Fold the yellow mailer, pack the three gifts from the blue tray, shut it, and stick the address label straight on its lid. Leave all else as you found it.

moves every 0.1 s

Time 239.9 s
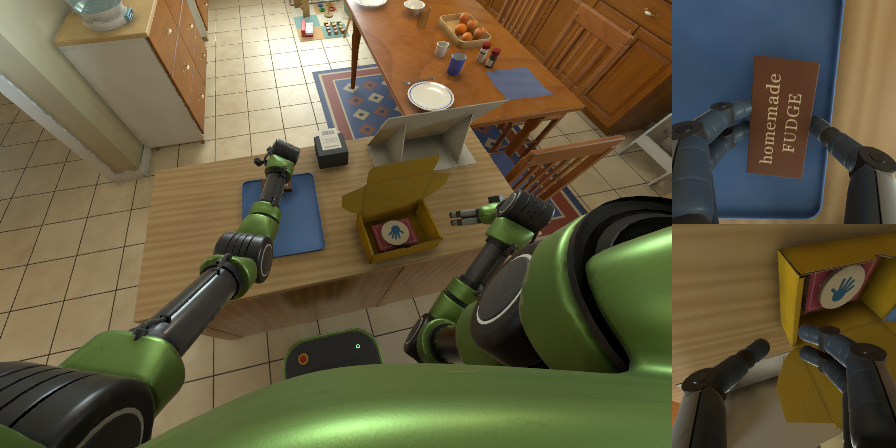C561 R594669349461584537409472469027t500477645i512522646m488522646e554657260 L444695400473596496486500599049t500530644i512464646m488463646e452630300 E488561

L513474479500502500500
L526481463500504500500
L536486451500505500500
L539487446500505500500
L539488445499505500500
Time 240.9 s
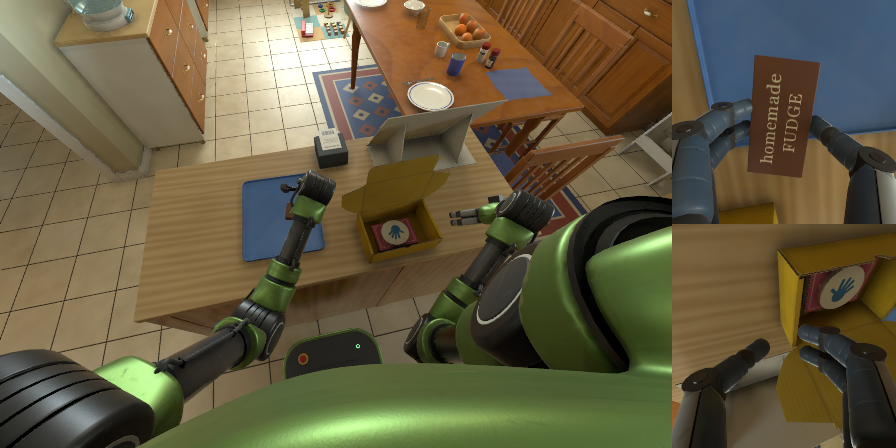C561 R594669349461584538409472469027t500477645i512522646m488522646e554657261 L475682361472596501501500600049t500530645i512464647m488463646e457650267 E488561

L541487447499505500500
L542485449499505500500
L544483452500505500500
L548481456500505500500
L553482466499506500500
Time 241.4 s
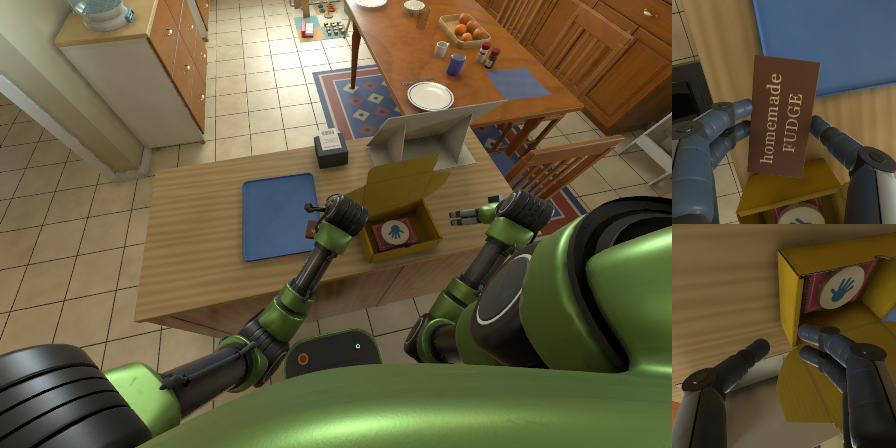C561 R594669350461584538409472469027t500478645i512522646m488522646e554657261 L494675340472596503509499600049t500530645i512464647m488463646e460653257 E488561

L559485477499506500500
L563492493499506500500
L565498507499506499500
L564502516500506499500
L563503520500505499500
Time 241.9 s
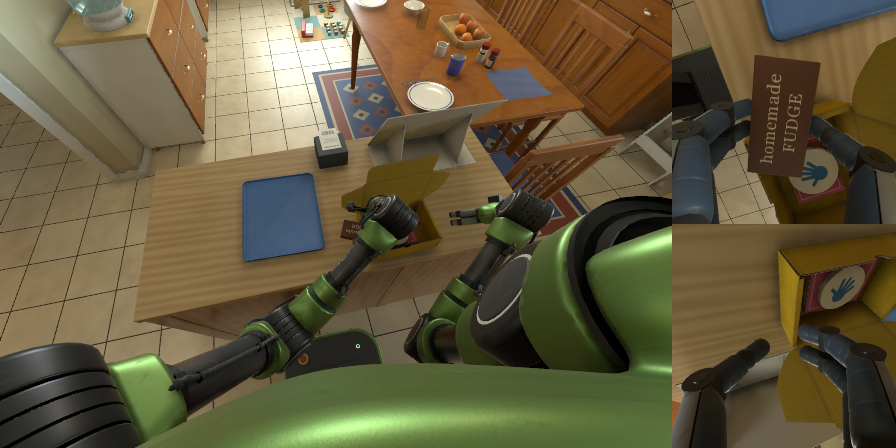C561 R594669350461584538409472469027t500477645i512522646m488522646e554657261 L522673341472596505518500598049t500530645i512464647m488463646e473648263 E488561

L563503521500505499500
L563504521500506499500
L563504521501506499500
L559504520501506499500
L541502514
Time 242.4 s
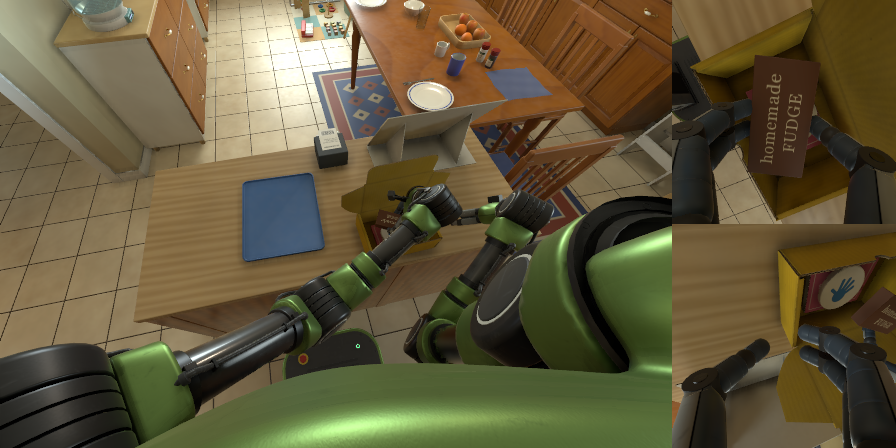C561 R593669350461584538409472469027t500478645i512522646m488522646e554657261 L549675351472596507526501597049t500530645i512464647m488463646e491634274 E488561

L521500507
hold
hold
hold
L499499499
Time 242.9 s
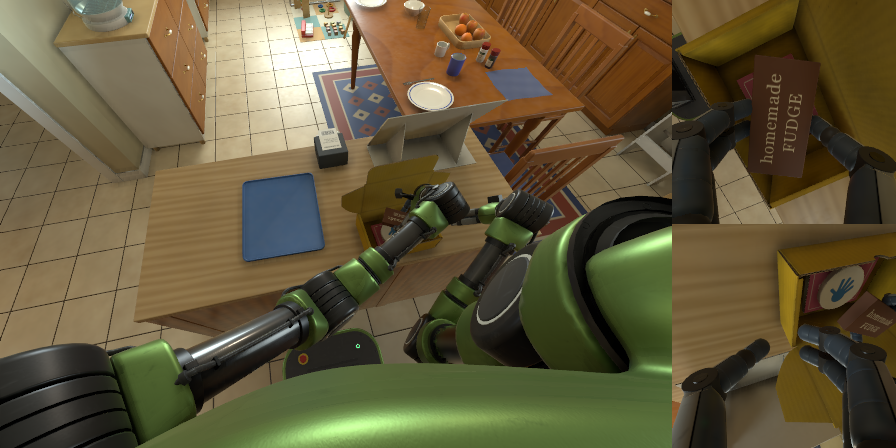C561 R593669349461584538409472468027t500477645i512522646m488522646e554657261 L552675352473596507527500596049t500530645i512464647m488463646e495630276 E488561

hold
L500507499
L500520499
L499533498
L499540498
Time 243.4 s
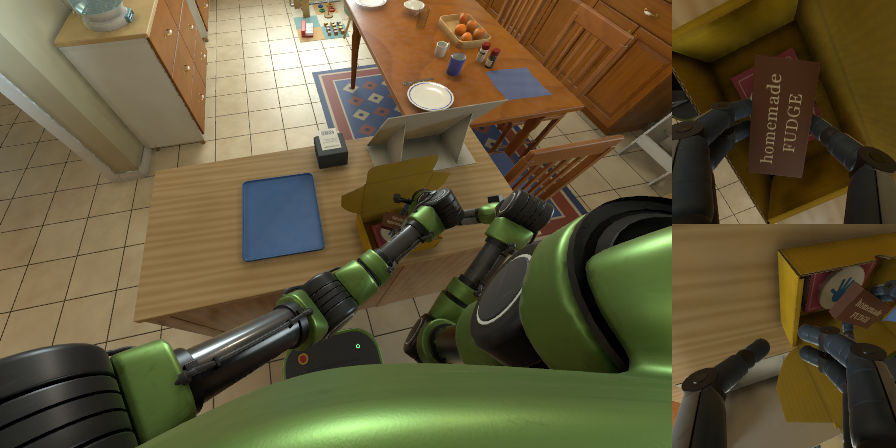C561 R593669350461584538409472469027t500478645i512522646m488522646e554657261 L552683352473596507527500596049t500530645i512464647m488463646e495630276 E488561

L499538498
L499530499
L499519499
L499509499
hold
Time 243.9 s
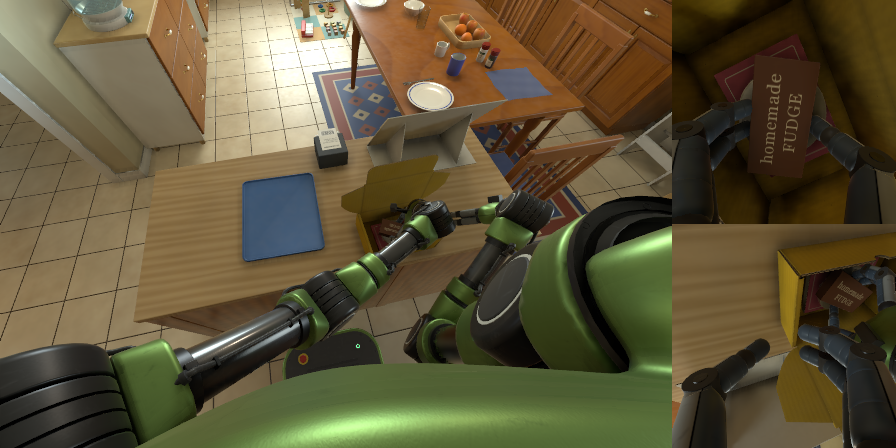C561 R593669350461584538409472469027t500477645i512522646m488522646e554657261 L552694352473596507527500596049t500530645i512464647m488463646e495630276 E488561

hold
hold
hold
Lt500491498i500512498m500504499
Lt500501500i500501500m500501500
Lt500501500i500499500m500499500
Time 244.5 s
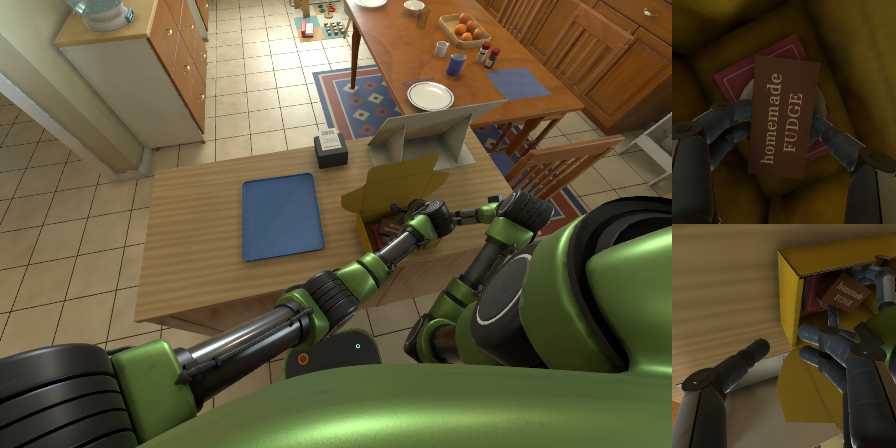C561 R594669350461584538409472469027t500477645i512522646m488522646e554657261 L552694352474596507527500596052t500532645i512464647m488463646e495630277 E488561

Lt500502500i500497500m500497501
Lt500503500i500496500m500496501
Lt500503500m500495501
Li500499500m500495500
Li500501500m500494500
Li500501500m500494500
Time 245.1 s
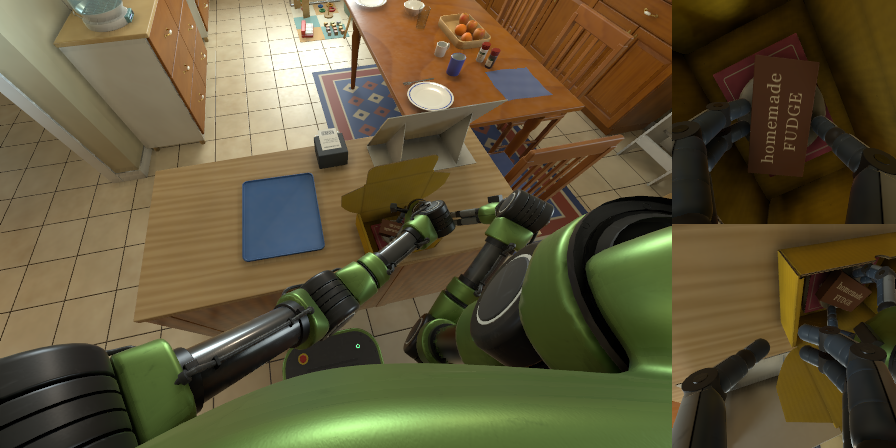C561 R593669350461584538409472469027t500478645i512522646m488522646e554657261 L552694352474596507527500596059t500536645i512461647m488459646e495630276 E488561

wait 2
Lm500496501
L499492498
L499477498
L499463498t500503500m500501500
L499456498t500504500m500506500
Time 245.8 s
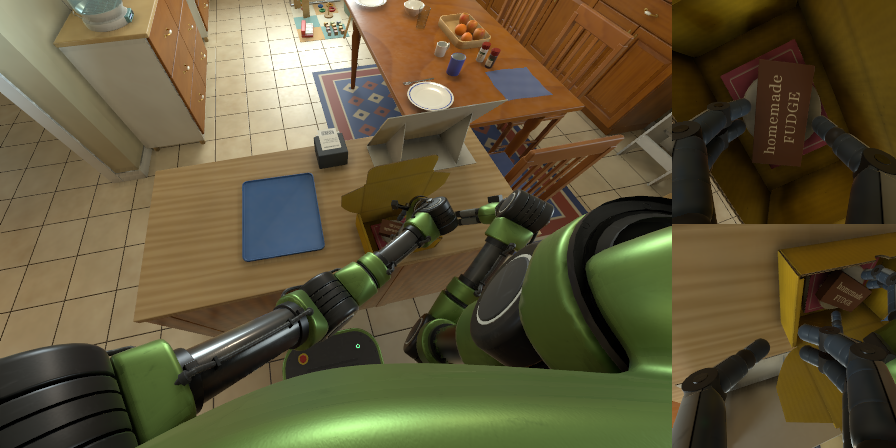C561 R593669349461584538409472469027t500478645i512522646m488522646e554657261 L552687352474596508527500596061t500536645i512461647m488455647e495630276 E488561

L487460495500498497500
L465470490501494492500
L445481485502491488500t500501501
L434486481502489486500
L431487480502488485500
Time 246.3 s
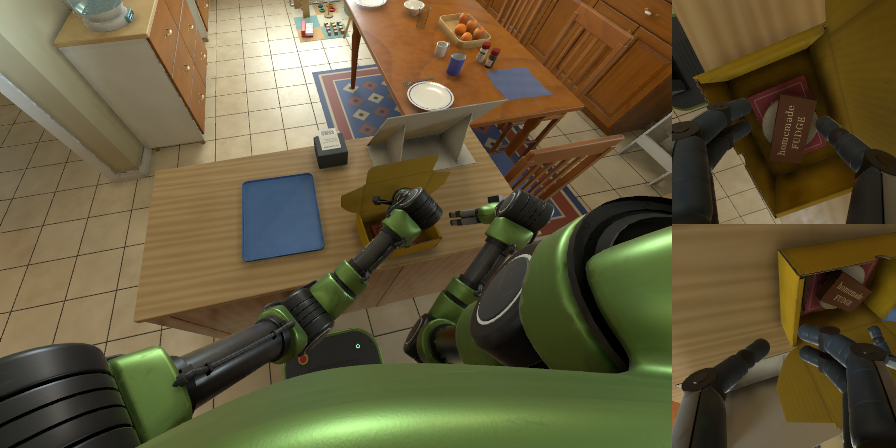C561 R593669349461584538409472468027t500478645i512522646m488522646e554657261 L537675348485599508518495598062t500540646i512461647m488460647e481642269 E488561

L431487480502488485500
L432488481502488485500
L432488482502488485500
L431489486502488484500
L430490492503488484500
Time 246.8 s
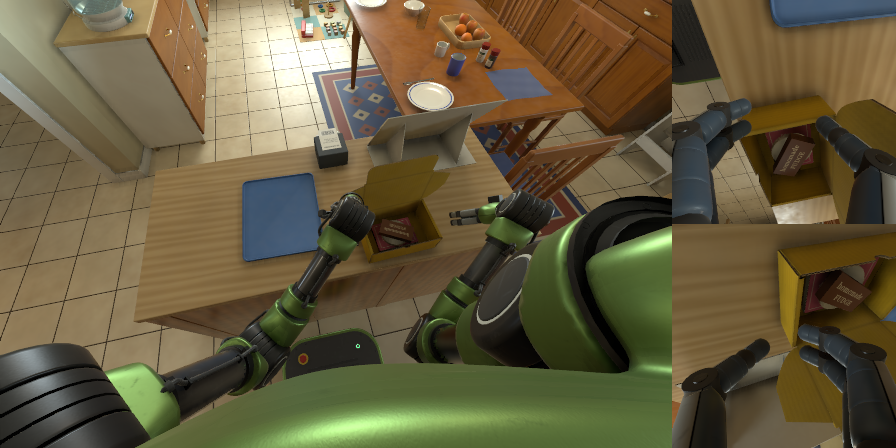C561 R594669350461584538409472468027t500478645i512522646m488522646e554657261 L509670340508599511498489599062t500540646i512461647m488461647e458654254 E488561

L430492499503488484500
L431494505503488485500
L432495509502488485500
L432495512503488485500
L432495513503488485500
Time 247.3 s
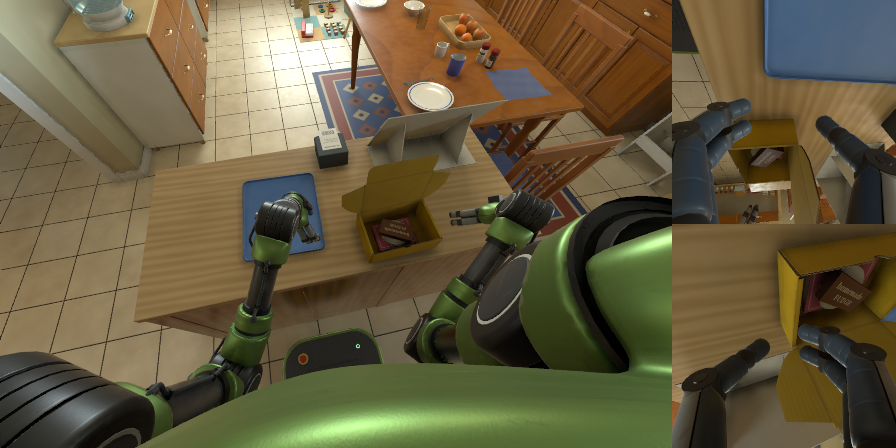C561 R594669350461584538409472468027t500477645i512522646m488522646e554657261 L479667343529594518478488597062t500540646i512461647m488461647e446656242 E488561

L432496513503489485500
L432496513503489485500
L431496513503488485500
L432496513503488485500
L432496513503488485500
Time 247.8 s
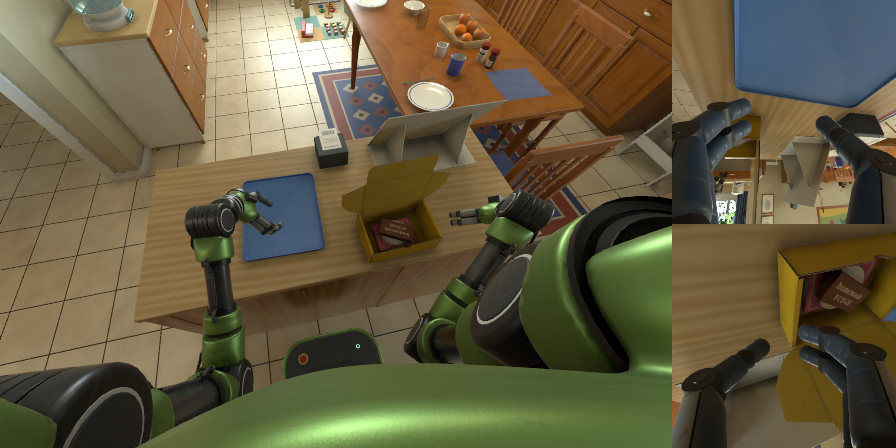C561 R594669350461584538409472468027t500477645i512522646m488522646e554657261 L450665349546584529459492591062t500540646i512461647m488461647e444657240 E488561

L432496513503488485500
L432496513503488485500
L432496513503488485500
L432496512503488485500
L445497510502491487500
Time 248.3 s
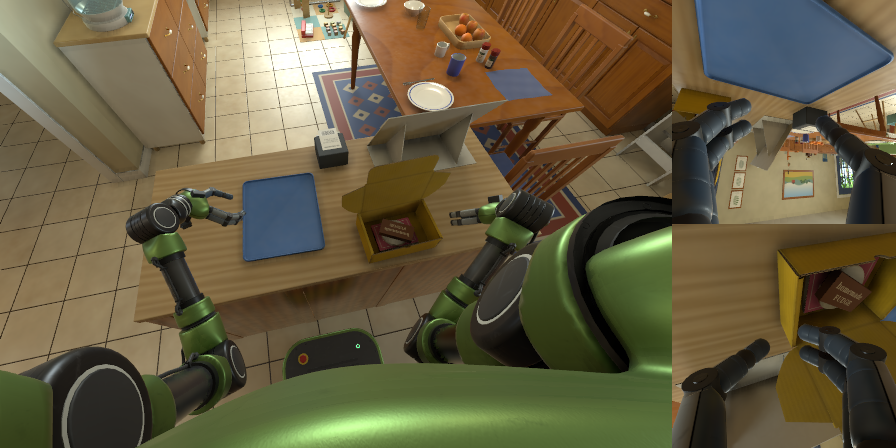C561 R594669350461584538409472468027t500477645i512522646m488522646e555657261 L421663355558570541442500582062t500540646i512461647m488461647e438656247 E488561

L467498505
L487499501
L497499499500499500500
hold
hold
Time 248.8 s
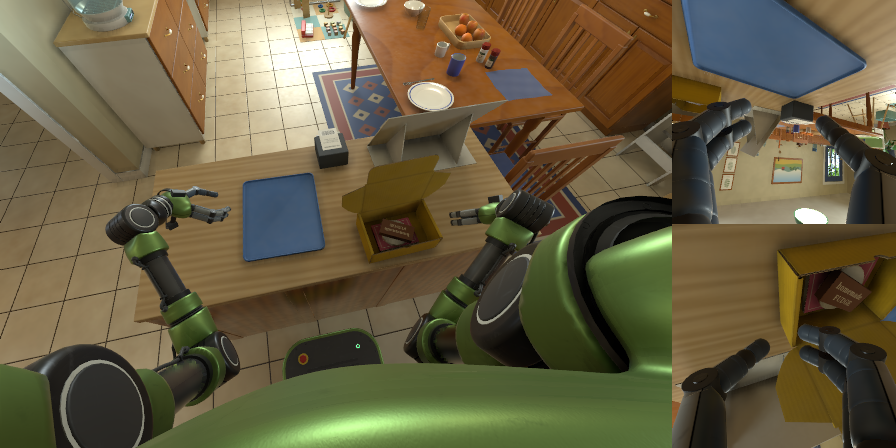C561 R594669350461584538409472469027t500477645i512522646m488522646e555657261 L412663357561565545439503579062t500540646i512461647m488461647e434655250 E488561

B499497500
B498490501
B495479502
B492468502
B490459503
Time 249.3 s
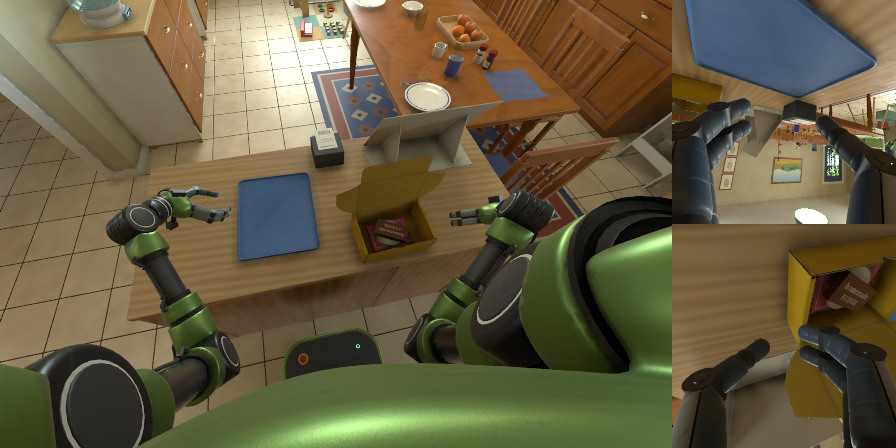C561 R595668349461584538409472469027t500478645i512522646m488522646e557657261 L413663356561565545439503579062t500540646i512461647m488461647e437655250 E488561

B488451503
B486444504
B485439504
B485437505
B485436505
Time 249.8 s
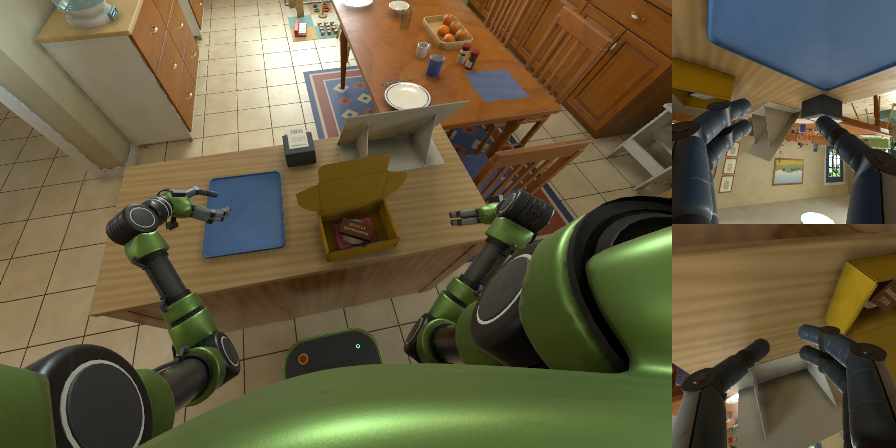C561 R594669350461584538409472469027t500477645i512522646m488522646e555657261 L412663357561565545439503579062t500540646i512461647m488461647e435655250 E488561

B485438505
B486441504
B487446503
B488453503
B490462503
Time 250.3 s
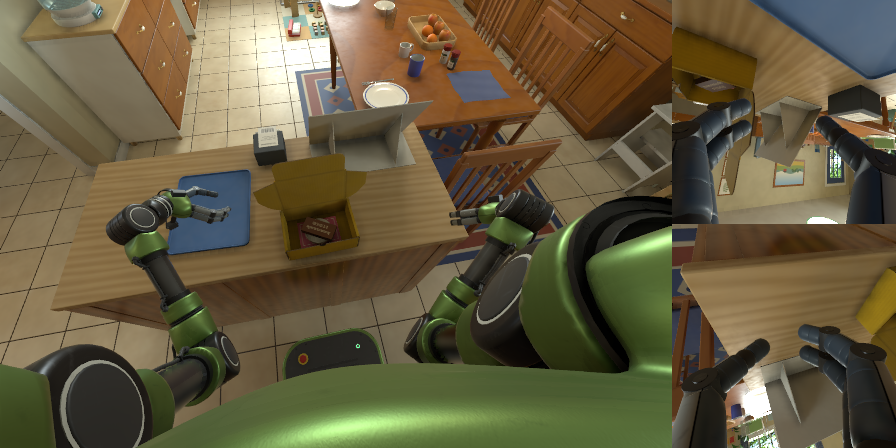C561 R593669350461584538409472468027t500477645i512522646m488522646e553657261 L412663357561566545439503579062t500540646i512461647m488461647e433655250 E488561

B493471502
B496482501
hold
hold
hold
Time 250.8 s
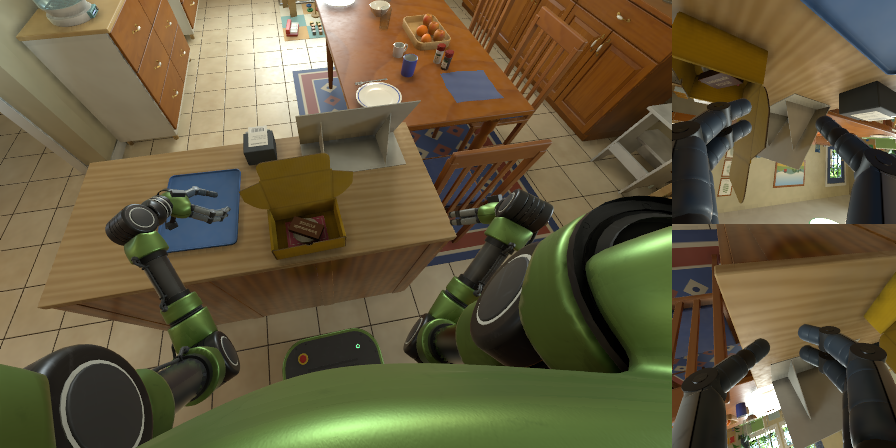C561 R593669350461584537409472468027t500477645i512522646m488522646e554657261 L411663357561565545439503579062t500540646i512461647m488461647e433655250 E488561

hold
hold
hold
hold
hold
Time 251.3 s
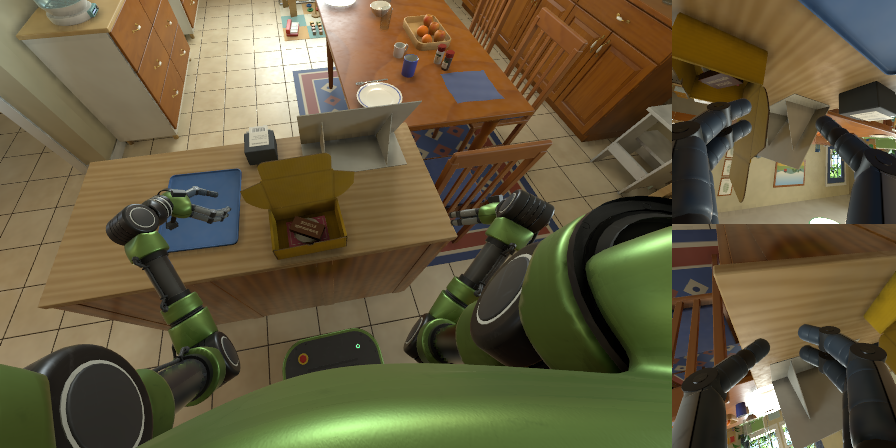C561 R594669350461584538409472469027t500477645i512522646m488522646e554657261 L412663357561565545439503579062t500540646i512461647m488461647e434655250 E488561

hold
hold
hold
hold
R484498508503493501500t500497500i500502500m500502500 L514499507t500496500i500504500m500504500
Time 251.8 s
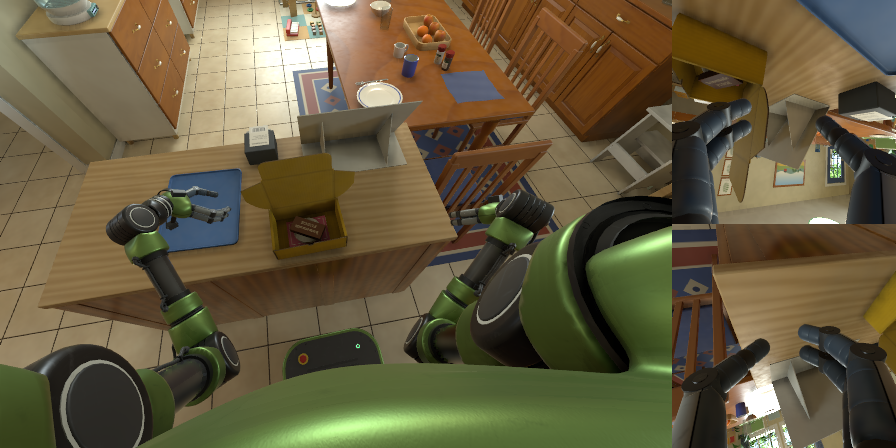C561 R594669350461584538409472469027t500477645i512522646m488522646e555657261 L412663357561565545439503579062t500540646i512461647m488461647e434655250 E488561

R467497516506487501500 L525499513501500500500t500488500i500512500m500512500
R455496523509482502500 L524499512t500488500i500512500m500512500
R452495524510481502500 L513499506t500492500i500507500m500508500
R452495525510481502500 Lt500492498i500506499m500506499
R451495525510481502500 Lt500496500i500503500m500504500
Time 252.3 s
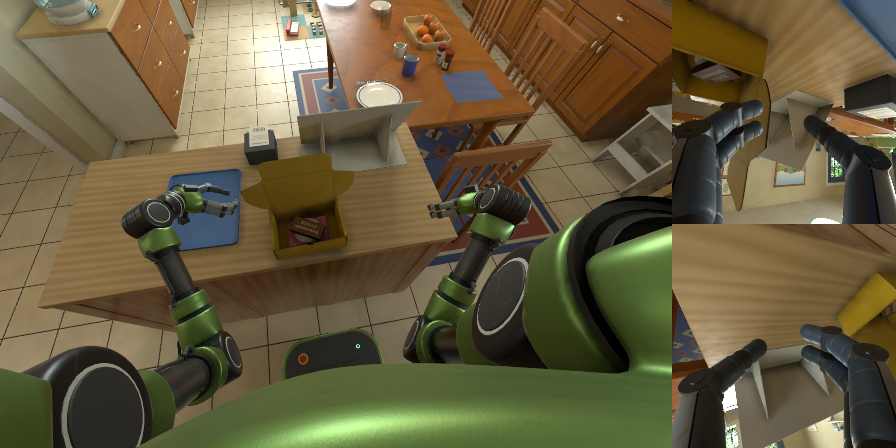C561 R576667359450579536420475445032t500475645i512524647m488524647e554657260 L419663361561565545439502579037t500527645i512473647m488473647e436655250 E488561

R451495525510481502500 Lt500493498i500505499m500506499
R452494525510481503500 Lt500487496i500511497m500511497
R452494525510480503500 Lt500502500i500501500m500501500
R452495525510480502500 Lt500506502m500497501
R452495525510481502500
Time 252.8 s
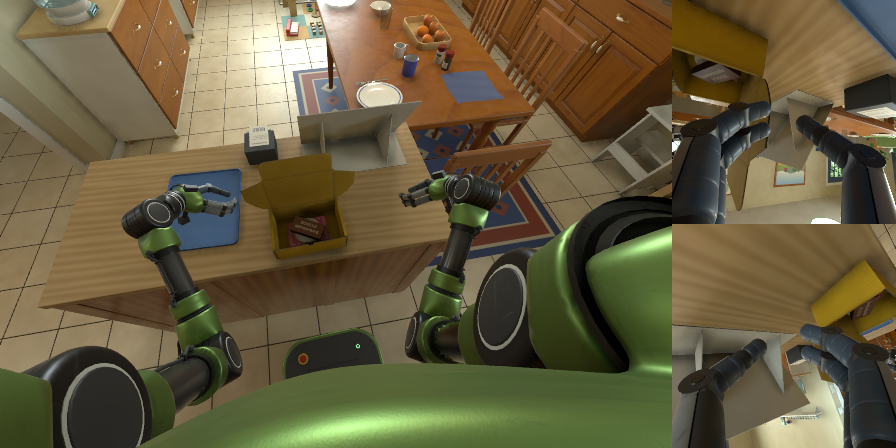C561 R555666370438573530441482421032t500475645i512524647m488524647e554657264 L419663361561565545439502579027t500522644i512478646m488478646e436655250 E488561

R452495525510481502500
R452495525509481503500
R451494526510481502500
R451494526510481502500
R454495524509482502500
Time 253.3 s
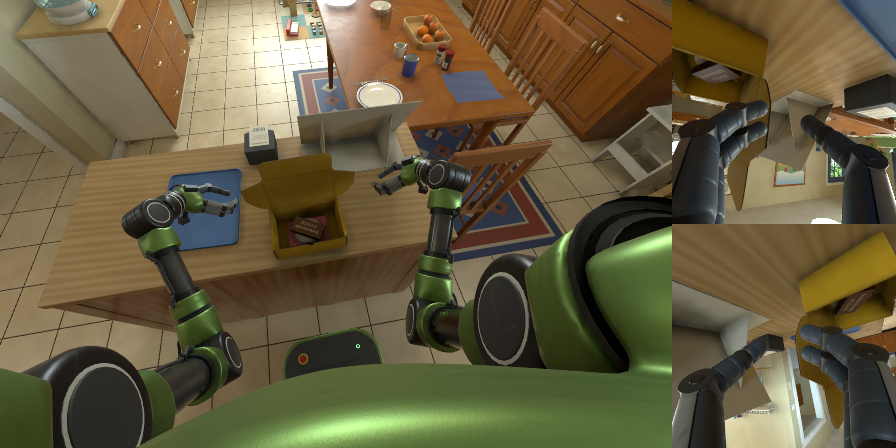C561 R533664381429567520467493406032t500475645i512524647m488524647e555656273 L419663361561565545439502579032t500525646i512476646m488476646e436655250 E488561

R468496517507487502500
hold
hold
hold
hold
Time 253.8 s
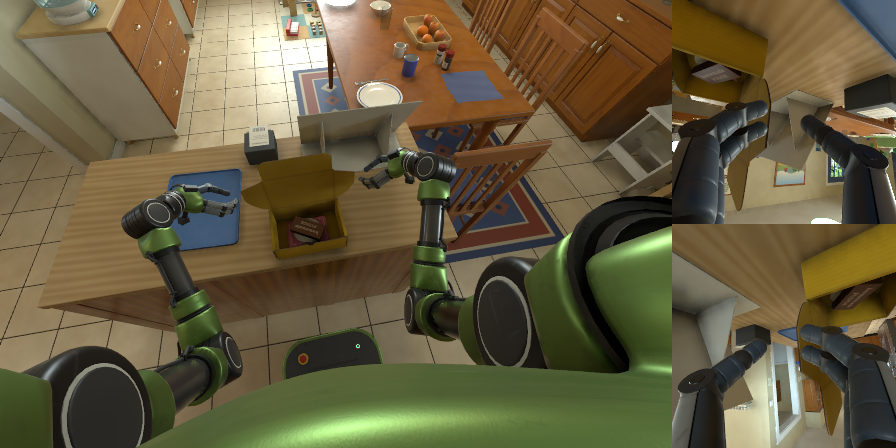C561 R525663385426565515478498402032t500475645i512524647m488524647e555655278 L419663360561565545439502579032t500525646i512476646m488476646e436655250 E488561

hold
hold
R491499497t500501500i500499500m500499500 L509499501t500498500i500501500m500501500
R482499495t500504499i500496499m500496499 L518499503t500494498i500504499m500504499
R475499492t500501500i500499500m500499500 L525499504t500499500i500501500m500501500
R473499492t500504499i500497499m500497499 L527499504
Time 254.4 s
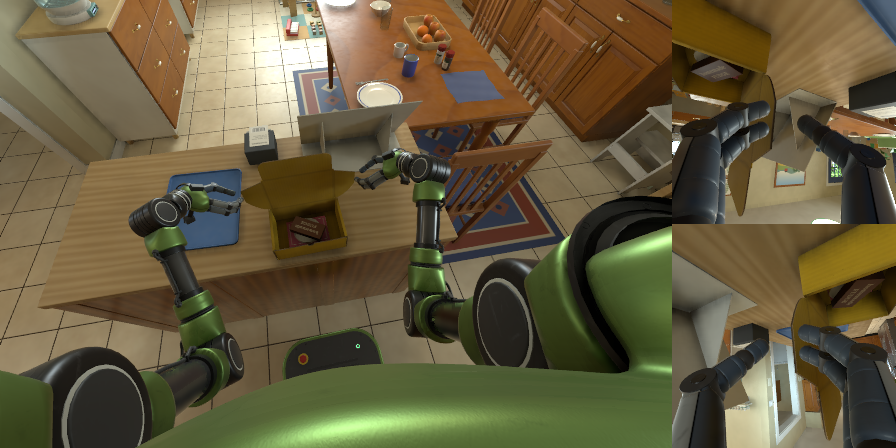C561 R520663384426565516478498402028t500477645i512522646m488522646e554655276 L424663361561565545439503579026t500522645i512478646m488478646e437655250 E488561

R473499492t500499501i500501501m500501501 L527499505501500501500
R474499492 L525499504
R482499494 L517500503t500501500
L509500501m500499500
hold
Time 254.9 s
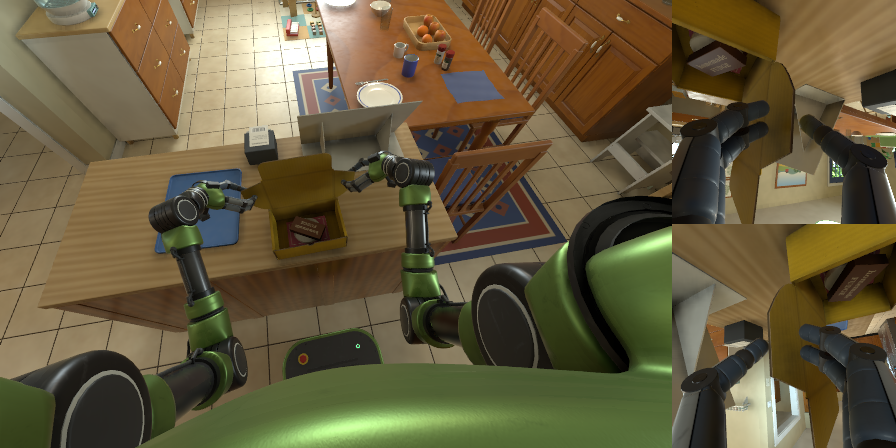C561 R510662381426565516478498403030t500476646i512523647m488523647e552655274 L433663364560565546439501579029t500524645i512478646m488478646e440656248 E488561

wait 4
L500499498
L500498498
hold
hold
hold
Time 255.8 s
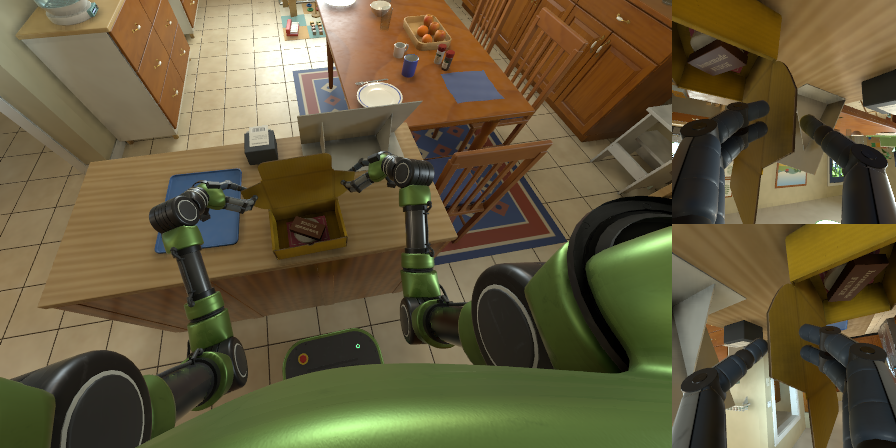C561 R510663381426565516478498403030t500476646i512523647m488523647e552655274 L433662363560565546439502579030t500524645i512478646m488477646e440656248 E488561

Rt500504500i500495500m500495500 Lt500496500i500503500m500504500
Rt500505500i500494500m500494500 Lt500495500i500504500
Rt500505500i500494500m500494500 Lt500495500m500505500
Rt500505500i500494500m500494500 Lt500495500i500504500m500505500
Rt500505500i500494500m500494500 Lt500495500i500504500m500505500
